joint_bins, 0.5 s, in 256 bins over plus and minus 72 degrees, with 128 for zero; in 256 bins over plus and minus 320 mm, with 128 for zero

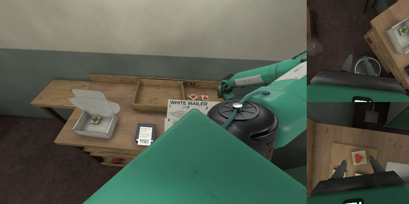R joints 61 105 -111 89 -99 45 -70, 188 -807 81, -12 -23 -97, -88 47 0, 72. L joints 93 70 -96 124 80 -80 54, 502 333 302, 21 0 -98, -2 -100 0, 34. Torso joints 810. Base. Head -41 50. Camera 110 -52 746, 48 -42 -77, -66 -75 0

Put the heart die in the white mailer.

131 128 126 127 128 128 127 168 128 128 128 128 128 128 128 79 128 128 128 128 128 128
